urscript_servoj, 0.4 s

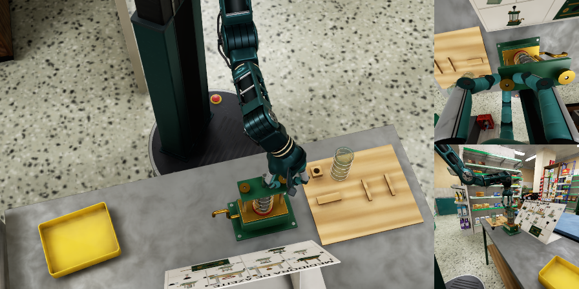R joints 55 29 73 33 -78 125, 414 -376 222, 1 0 -100, -100 1 -1, 26, tips 0 -21 152, 19 11 152, -18 10 152. Torso joints 842. Base. Camera 599 -1050 1668, -23 42 -88, 90 42 -4
servoj([0.9627, 0.5008, 1.2727, 0.5715, -1.3569, 2.1860])
rq_move(210)
set_thumb([0.000, -0.021, 0.152])
set_index([0.019, 0.011, 0.152])
set_middle([-0.018, 0.010, 0.152])
set_torso([0.842])
set_base([0.000, 0.000, 0.0000])

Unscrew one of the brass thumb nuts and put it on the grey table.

servoj([0.9679, 0.5247, 1.2286, 0.6043, -1.4093, 2.0736])
rq_move(242)
set_thumb([0.000, -0.013, 0.148])
set_index([0.006, 0.003, 0.146])
set_middle([-0.005, 0.003, 0.147])
set_base([0.000, 0.000, 0.0001])
